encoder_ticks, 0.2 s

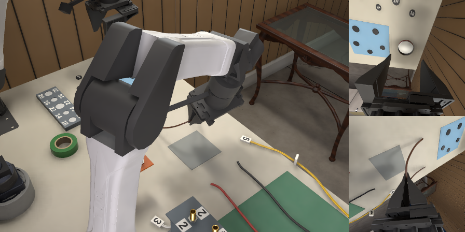R joints 17 15 101 45 69 26, 390 -113 82, 19 43 -88, 5 89 45, 3. L joints 1 21 80 76 90 -1, 396 296 113, 5 1 -100, 4 100 1, 75. Camera -7 -577 649, 45 59 -67, 79 -61 -1
2246,2214,3199,2559,2833,2349,3,2060,2292,2962,2907,3076,2031,75

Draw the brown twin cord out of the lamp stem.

2221,2249,3206,2561,2823,2309,0,2060,2292,2962,2907,3076,2031,75
